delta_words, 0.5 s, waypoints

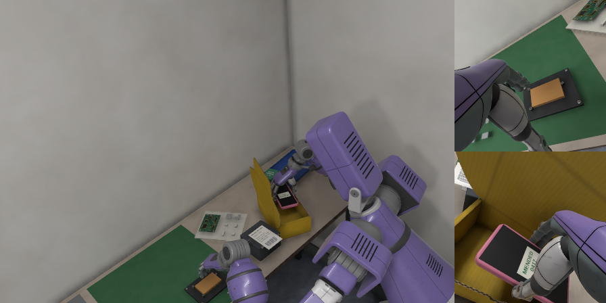R 93 1177 1409, 0 100 0, -97 0 -24, 71, tips 15 5 125, 20 90 126, 4 91 125, -12 91 121. L -177 1176 1002, 0 100 0, 82 0 -57, 96, tips 15 12 123, 21 -106 124, 4 -106 125, -13 -107 122. Base. Camera 1291, -7 55 83, 99 13 0

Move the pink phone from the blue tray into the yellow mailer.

R left 6 up 1 near 13 ccw 3 close 15t501535495i499480499m500490499r500494500 L right 0
